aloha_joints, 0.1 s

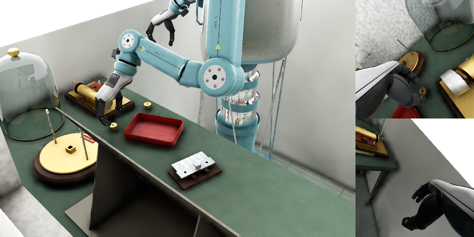R joints -2 13 -43 134 -22 -91 39, 323 -89 95, 0 0 -100, 100 0 0, 55, tips 15 12 124, 21 82 126, 4 82 125. L joints -5 32 -12 121 -9 -98 85, 353 373 46, 0 0 -100, -42 -91 0, 30, tips 15 -24 125, 23 -69 126, 6 -68 125. Torso joints 311. Base. Camera -24 1139 617, 19 -80 -57, -98 -22 -1
[-0.082, 0.554, -0.214, 2.116, -0.165, -1.713, 1.483, 0.31, 0.015, -0.024, 0.125, 0.023, -0.069, 0.126, 0.006, -0.068, 0.125, -0.038, 0.221, -0.745, 2.339, -0.388, -1.585, 0.679, 0.57, 0.015, 0.012, 0.124, 0.021, 0.082, 0.126, 0.004, 0.082, 0.125, 0.311, 0.000, 0.000, 0.000]

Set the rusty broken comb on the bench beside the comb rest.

[-0.076, 0.614, -0.183, 2.234, -0.095, -1.787, 1.425, 0.36, 0.015, -0.022, 0.125, 0.023, -0.072, 0.126, 0.006, -0.071, 0.125, -0.038, 0.221, -0.746, 2.342, -0.388, -1.588, 0.678, 0.58, 0.015, 0.011, 0.124, 0.021, 0.083, 0.126, 0.004, 0.082, 0.125, 0.310, 0.000, 0.000, 0.000]
